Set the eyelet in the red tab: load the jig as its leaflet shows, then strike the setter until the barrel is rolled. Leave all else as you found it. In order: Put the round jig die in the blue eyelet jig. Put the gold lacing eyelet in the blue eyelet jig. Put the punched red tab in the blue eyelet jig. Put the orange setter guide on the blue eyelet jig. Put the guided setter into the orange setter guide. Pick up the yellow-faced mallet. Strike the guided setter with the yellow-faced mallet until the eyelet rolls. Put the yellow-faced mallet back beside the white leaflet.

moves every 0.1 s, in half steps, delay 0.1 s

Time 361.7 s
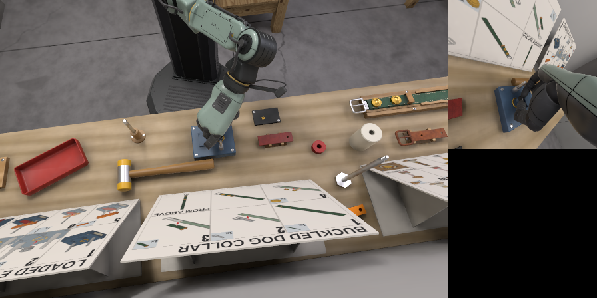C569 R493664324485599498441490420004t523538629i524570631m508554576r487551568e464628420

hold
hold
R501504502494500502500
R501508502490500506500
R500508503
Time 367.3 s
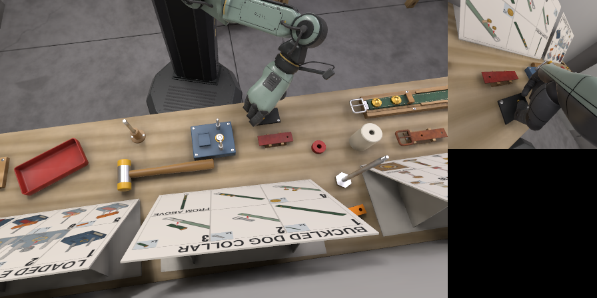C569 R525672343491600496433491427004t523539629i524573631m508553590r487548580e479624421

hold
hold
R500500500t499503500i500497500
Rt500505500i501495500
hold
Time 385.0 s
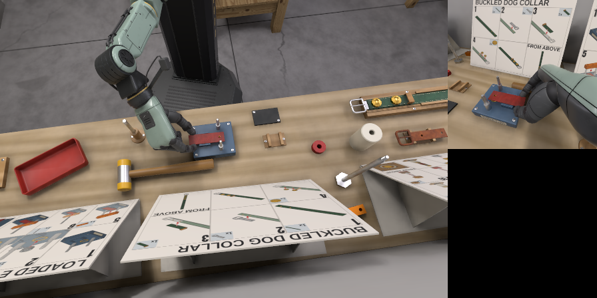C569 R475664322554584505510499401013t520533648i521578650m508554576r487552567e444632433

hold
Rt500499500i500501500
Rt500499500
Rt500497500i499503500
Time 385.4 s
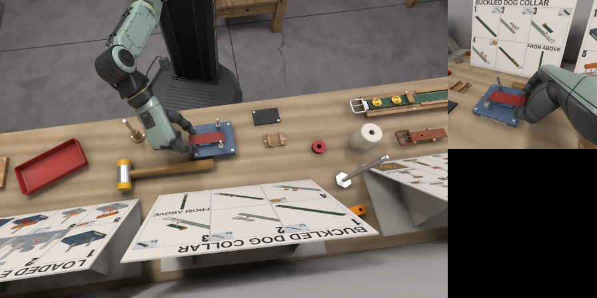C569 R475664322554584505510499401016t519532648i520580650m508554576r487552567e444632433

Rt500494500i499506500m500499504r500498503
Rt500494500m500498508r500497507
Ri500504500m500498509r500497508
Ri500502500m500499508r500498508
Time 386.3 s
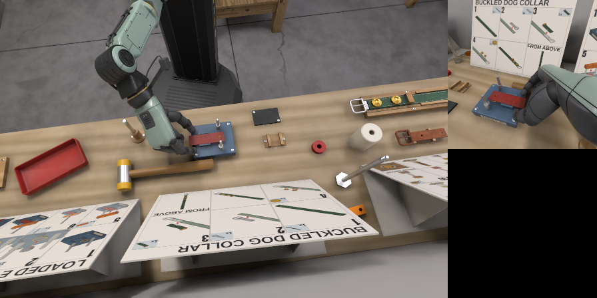C569 R475664322554584505510499401025t519525648i520587650m508552588r487548579e444632433

R503474500
R511452501496498501500
R538440507485496505500
R566434512475496508500
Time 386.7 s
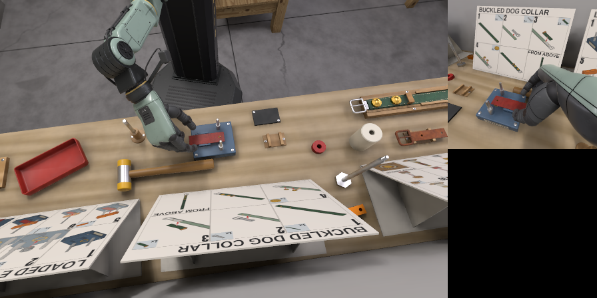C569 R477656322553585503511496401025t519525648i520587650m508552589r487548580e444632432

R580432513469494510500
R584430512468494509500
R584430512468494509500
R583432513468492509500
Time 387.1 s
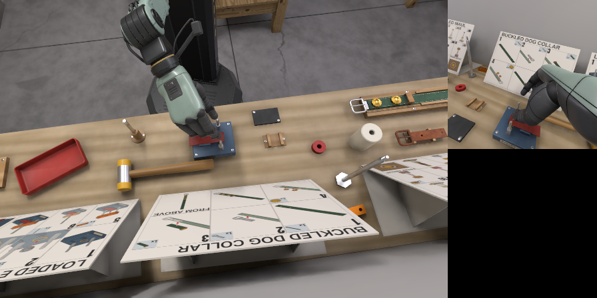C569 R494641324547587485516475405025t519525648i520587650m508552589r487548580e446633438

R583432513468492509500
R583432513468494509500
R581432512468494509500
R577436510469494510500
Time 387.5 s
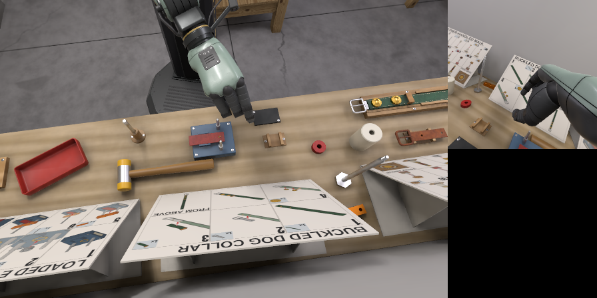C569 R512626326541585465523454414025t519525648i520587650m508552589r487548580e447633440

R563448509475494508500
R546462508483494504500
R525478505490496501500
hold
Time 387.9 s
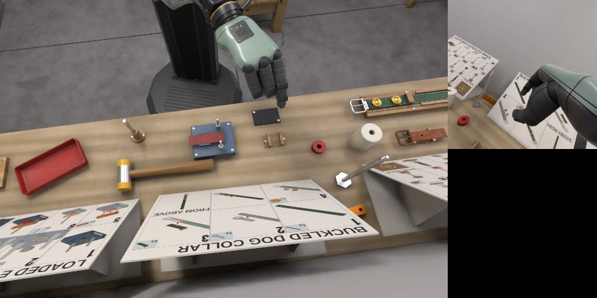C569 R525615328537580453530442424025t519525648i520587650m508552589r487548580e450633437

R500500500499500498500
hold
hold
B501500500
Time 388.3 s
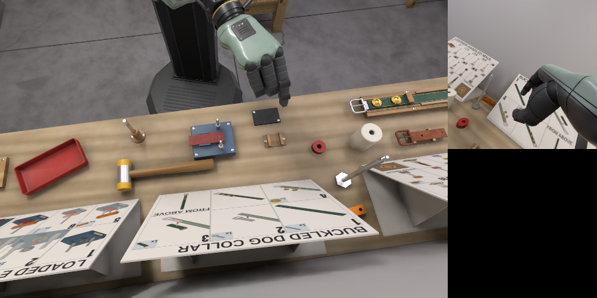C569 R525614328538579452529441425025t519525648i520587650m508552589r487548580e450633437

B509500500
B522500500
B534500500
B539500500
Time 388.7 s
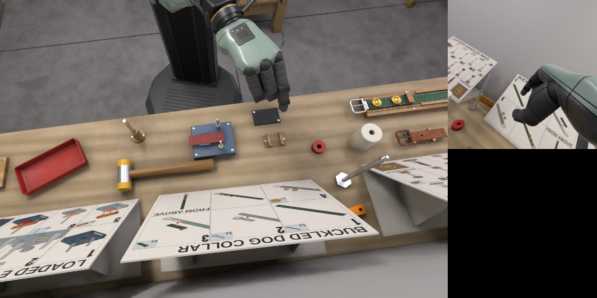C569 R524614322538579452529440425025t519525648i520587650m508552589r487548580e449633433

B536500500
B526500500
hold
hold
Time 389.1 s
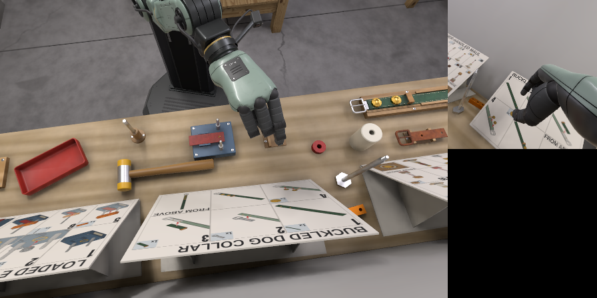C569 R521615307538579453529441425025t519525648i520587650m508552589r487548580e447633418

hold
hold
hold
hold
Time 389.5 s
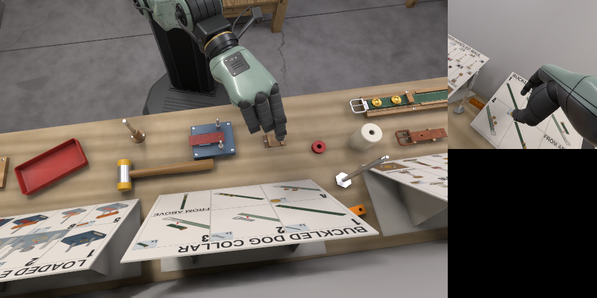C569 R522614308538579452529441425025t519525648i520587650m508552589r487548580e447633418

R501506502e500506500
R501516504e500518500
R498530501e500532500
R499542498e498540501
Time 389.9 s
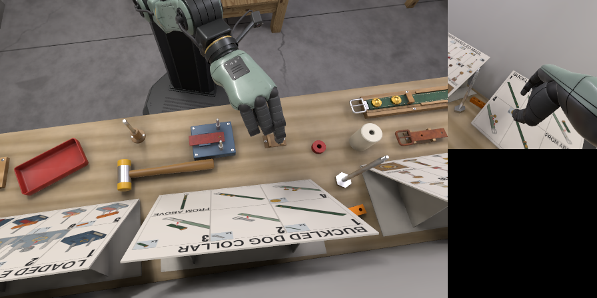C569 R522617309538579452529441425025t519525648i520587650m508552589r487548580e447634418

R500552497e497542505
R500550500e498540504
R500542503e498540501
R500538500e500540500
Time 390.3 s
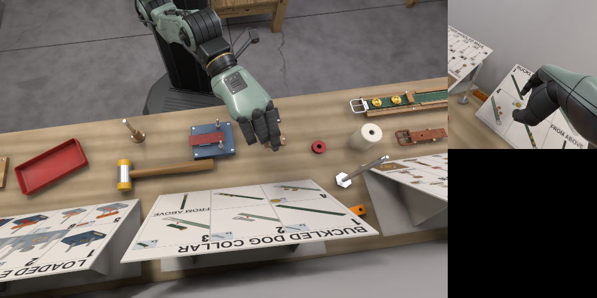C569 R522627308538579452529441425025t519525648i520587650m508552589r487548580e446643419

R500538500e502540499
R500540500e502540499
R500540500e502540499
R500538500e502540499
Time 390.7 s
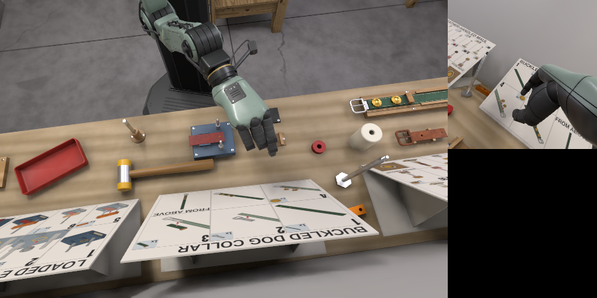C569 R522637308538579452529441425025t519525648i520587650m508552589r487548580e446652419

R500538500e502540499
R500538500e502540499
R500540500e500540500
R500540500e500540500
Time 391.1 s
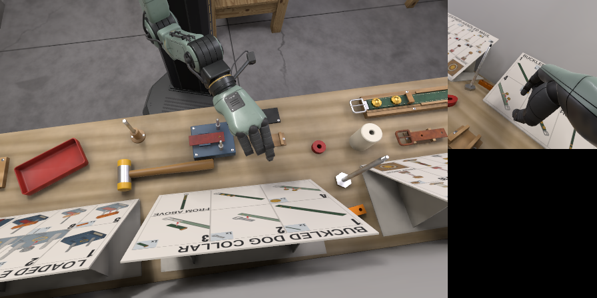C569 R522645308538579452529441425025t519525648i520587650m508552589r487548580e446661418

R500532500e502540496
R500520500e505532493
hold
hold
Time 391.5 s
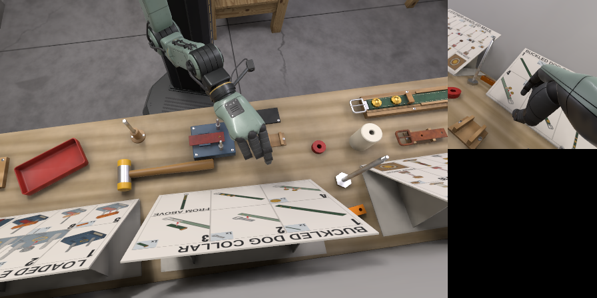C569 R522652308538579452529441425025t519525648i520587650m508552589r487548580e447670418

hold
hold
hold
R519490494505500506500
R538476492513500512500t500501500
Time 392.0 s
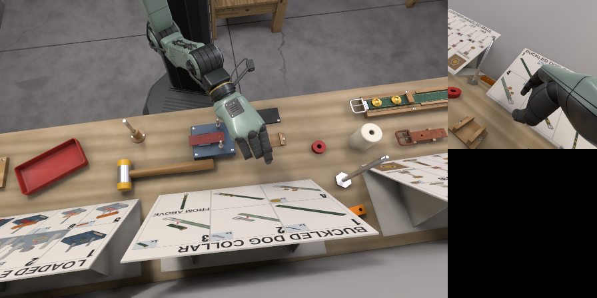C569 R522652308538579452529441425025t519525648i520587650m508552589r487548580e447670418

R552464487517500517500t500503500i500497500
R558460485518500518500t500500501i500499500
R561458485521502519500t500502500i500498500
R561458488521502519500t500499500i500501500
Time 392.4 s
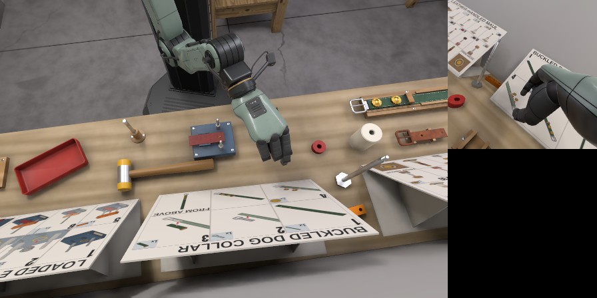C569 R532645306528588462535453419023t519527648i520585650m508552589r487548580e461666402

R561458488520500520500
R562458486521500521500t500499500
R565456484521500521500
R567458477518500518500
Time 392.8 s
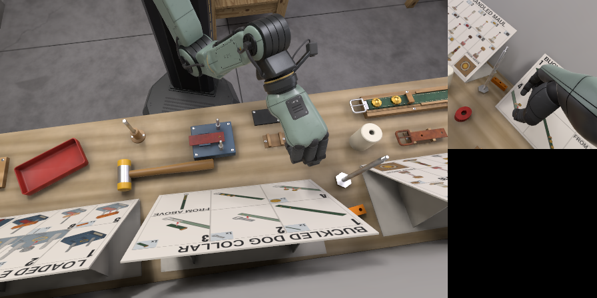C569 R545637304513596476540473412024t519526648i520586650m508552590r487548580e481653384

R570464469515500514500
R566474460511500509500
R559484455
R552494450500500500500
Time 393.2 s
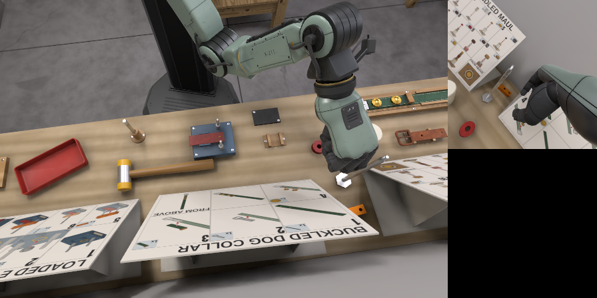C569 R560629298501599489542489410024t519526648i520586650m508553590r487548580e497635372

R546502450
R541508449
R534512450
R528518452
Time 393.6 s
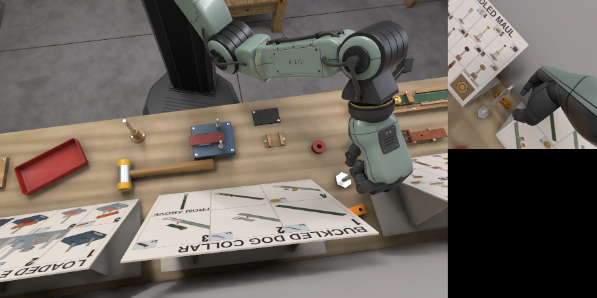C569 R570629288500599490542491410024t519526648i520586650m508553590r487548580e503625367

R523524456
R519530460
R515538466
R512544471
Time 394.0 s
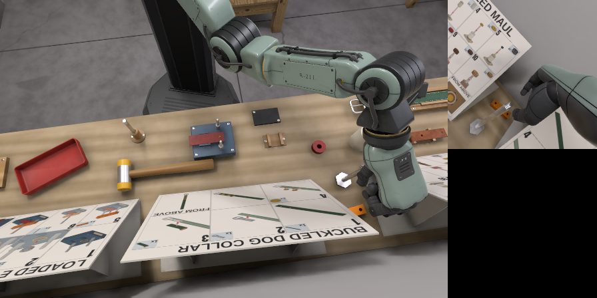C569 R576634278500599490542491410024t519526648i520586650m508553590r487548580e505618363

R507548478
R504552486
R501554492
R500548497
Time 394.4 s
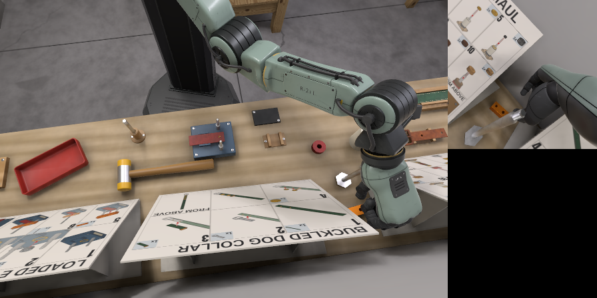C569 R579644273501599489542490410024t519526648i520586650m508553590r487548580e504618362

R500536500
R498520501
R498508501
hold
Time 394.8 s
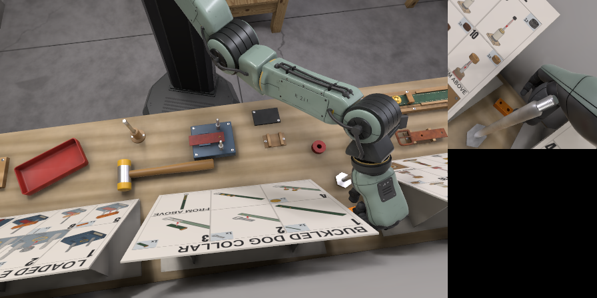C569 R579652273501599489542489410024t519526648i520586650m508553590r487548580e503621363

hold
hold
R499516498
R499534498
R500544500
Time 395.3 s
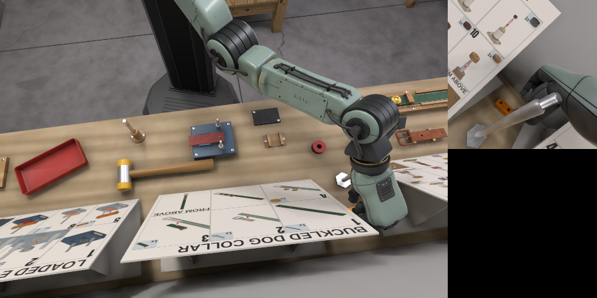C569 R579653272501599489542489410024t519526648i520586650m508553590r487548580e503622363

R500542500
R498544501
R498544501
R500538500
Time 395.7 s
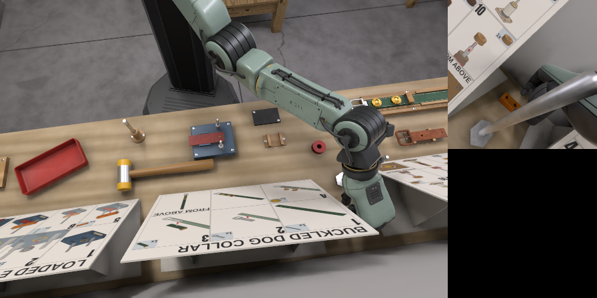C569 R579663272501599489542489410024t519526648i520586650m508553590r487548580e502624364

R500528500
R500516500500498500500
hold
Rt500501500
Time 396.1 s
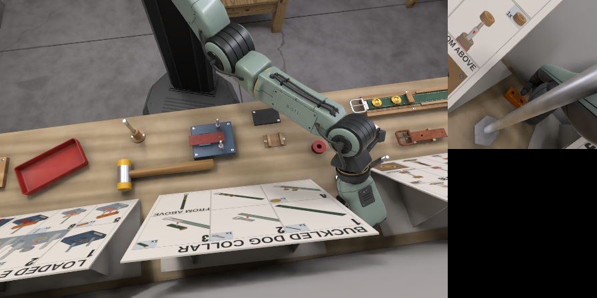C569 R579669272501599489543489410024t519526648i520586650m508553590r487548580e501625365

Ri500499500
Rt500504500i500496500
hold
Rt500504500i500496500
Rt500504500i500496500
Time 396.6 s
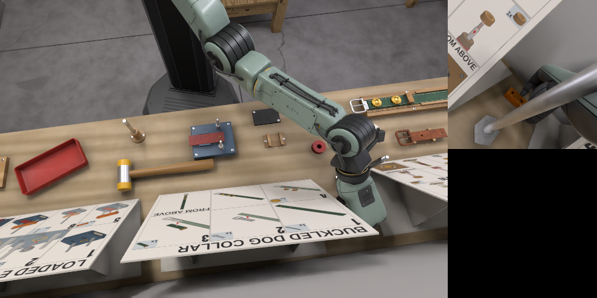C569 R579669272501599489543490410020t520529648i520583650m508553590r487548580e501625365

Ri500496500
Rt500503500i500495500
Rt500504500i501495500
Ri501495500
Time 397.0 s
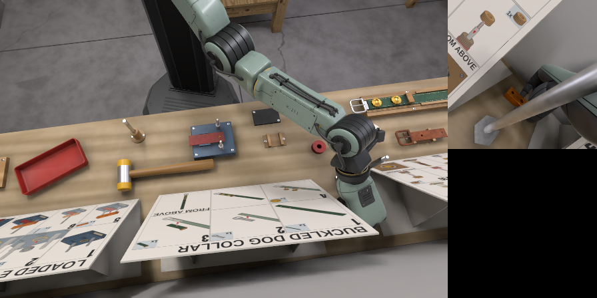C569 R579669272501599489543489410014t520532648i520578650m508553590r487548580e501625365

Rt500504500i501495500
Rt500499500i500498500
Rt501507498i501493498m500500499r500500499
Rt501516496i502485495m500499496r500500496
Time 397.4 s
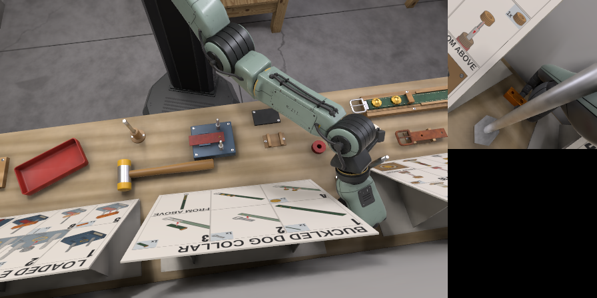C569 R579669272501599489543489410011t520533649i521575650m508553590r487548580e501625365

Rt502523493i503479492
Rm500500496r500500496
Rt503522493i504479492m500500496r500500497
Rt503522493m500500496r500500497
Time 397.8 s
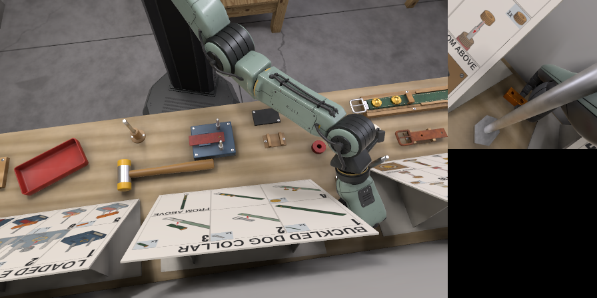C569 R579669272501599489543489410008t519536648i521573649m508552586r487548576e501625365

Rm500500496r500500497
Rm500500496r500501497
R500496500
R500480500m500500496r500501497
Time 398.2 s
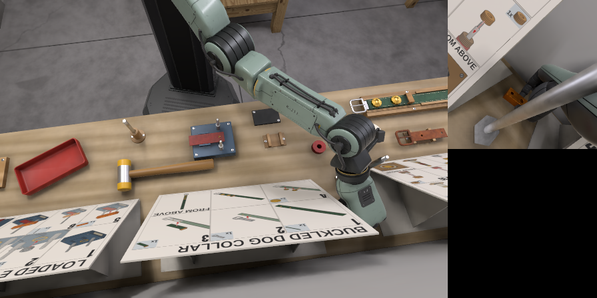C569 R579669272501599489543489410008t519536648i522573650m508552580r487549571e501625365

R500462500
R500454500
R498454501t504522493i502480493m500502499r500501498
R500450500
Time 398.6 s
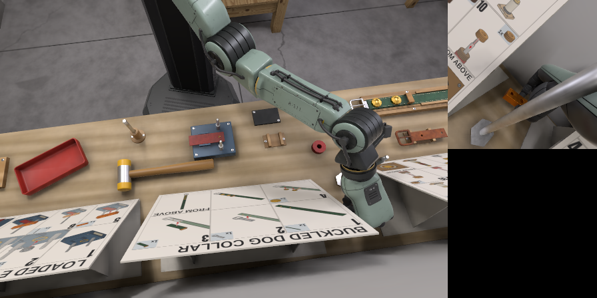C569 R579662272501599489543489410008t518536648i522573650m508552577r487550569e501624364

R500444500
R500440500t505522493r500501500
R500436500
R500432500
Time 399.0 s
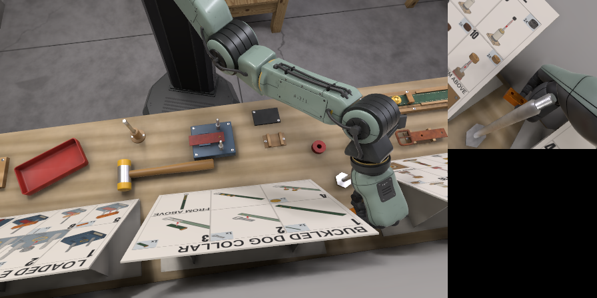C569 R579649272501599489543489410009t519536648i521573650m508554576r487551567e503621363

R498434501
R498434504
R498434507
R498434513
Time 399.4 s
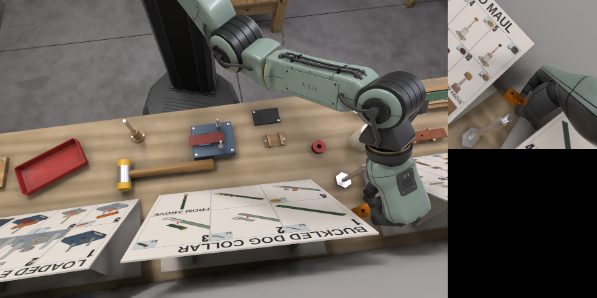C569 R579635273501599489543489410009t519536648i521573650m508554576r487551568e505616361

R492436518
R481442524
R468450530
R449466533
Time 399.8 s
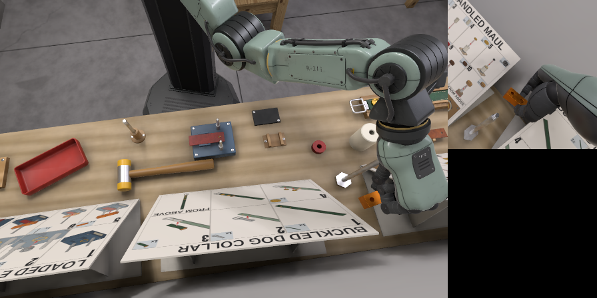C569 R577623277502599488543489410009t519536648i521573650m508554576r487551568e506613360

R435480535
R425492541
R420502548503502500500
R418514555500506497500
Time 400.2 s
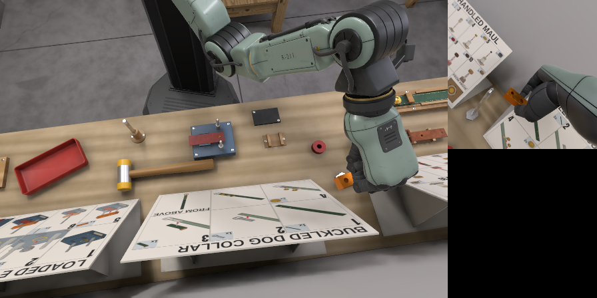C569 R561617286502599488543488410009t519536648i521573650m508554576r487551568e501622362

R420520558498512491500
R432520550497520487500
R448518537496524483500
R454518532493528480500
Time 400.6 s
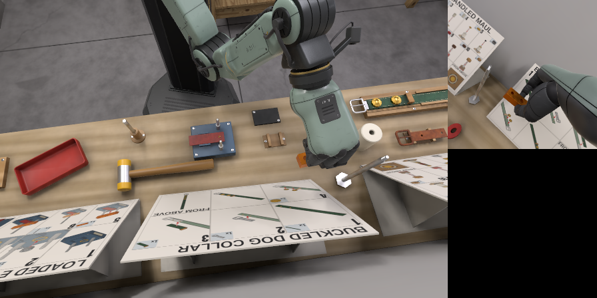C569 R545621297510598484531482407009t519536648i521573650m508554576r487551568e492637370

R455518531492528478500
R454518532492528478500
R452518530493528480500
R452516530493528480500
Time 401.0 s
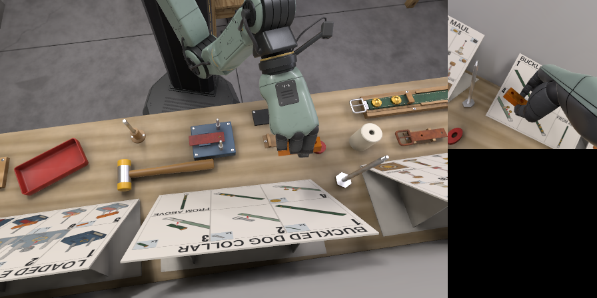C569 R536624303523594474507472404009t519536648i521573650m508554576r487551568e484649380

R455516531492528478500
R458518531492528478500
R459518530493526480500
R464512523494522484500
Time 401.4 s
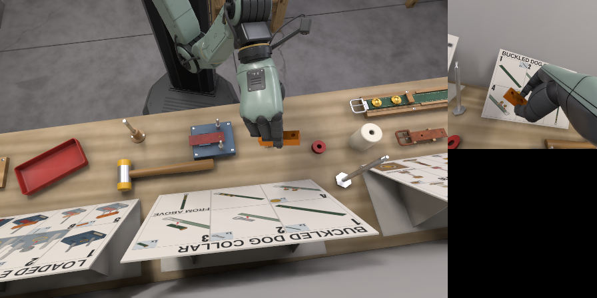C569 R526627310532587463482468407009t519536648i521573650m508554576r487551568e475659392

R473510518495516488500
R487506509498508494500
hold
R500500500500502500500
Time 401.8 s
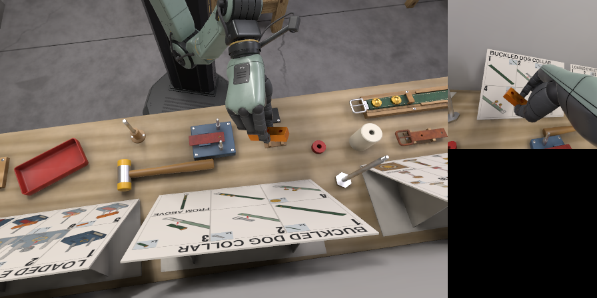C569 R522629313535583457470467411009t519536648i521573650m508554576r487551568e470663399

hold
hold
hold
B495500497
B486500492
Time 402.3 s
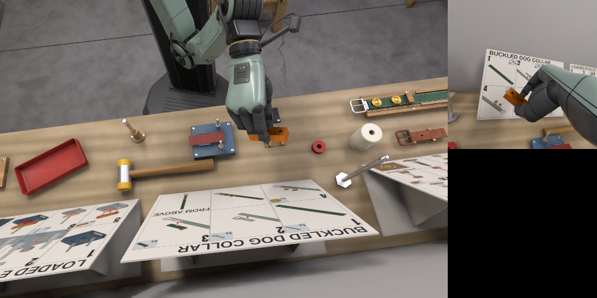C569 R522629313535583457469467411009t519536648i521573650m508554576r487551568e470663399

B477500485
B468501479
R498496504 B460501474
B453501472
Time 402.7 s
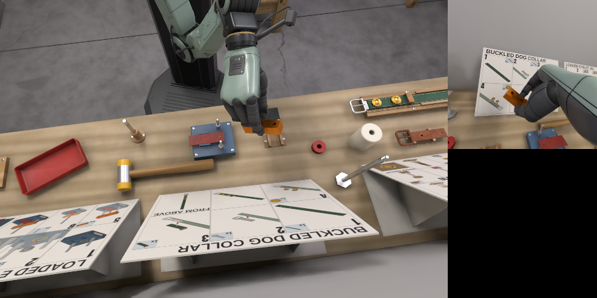C569 R518629318533584456466467412009t519536648i521573650m508554576r487551568e470663408

B448501468
B444502464
B442502463
B441502464
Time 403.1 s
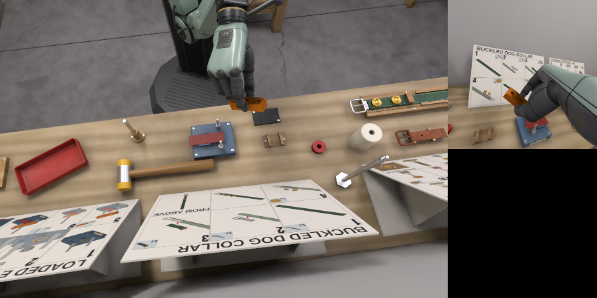C569 R509629334528583453457467416009t519536648i521573650m508554576r487551568e471663427

B442502464
B444502465
B448502468
B453501472
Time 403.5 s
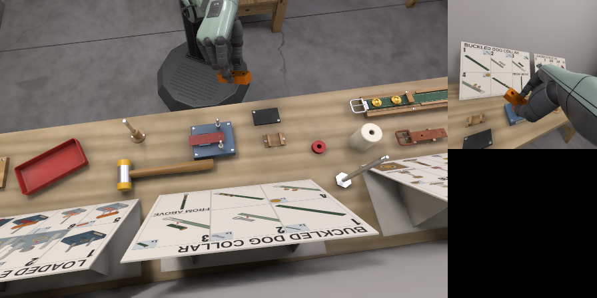C569 R502629353523583450448467421009t519536648i521573650m508554576r487551568e474663450

Rt505522493 B461501477
B469501480
B477501485
B486500492
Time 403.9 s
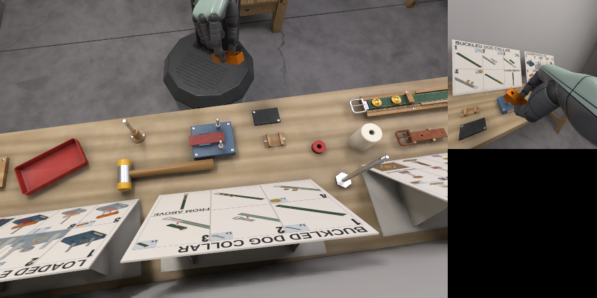C569 R499629367519583448442467426009t520536648i521573650m508554576r487551568e478663465

R500500497
hold
hold
hold
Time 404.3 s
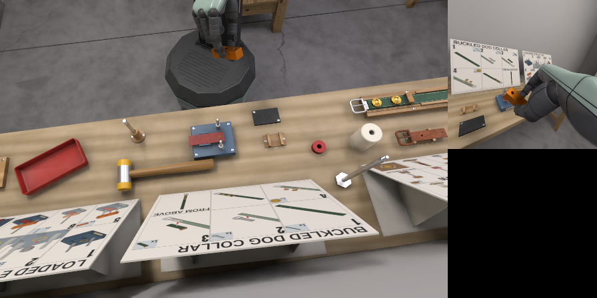C569 R498629369518583448441467426009t520536648i521573650m508554576r487551568e480663468

hold
hold
hold
R499502490503504500500
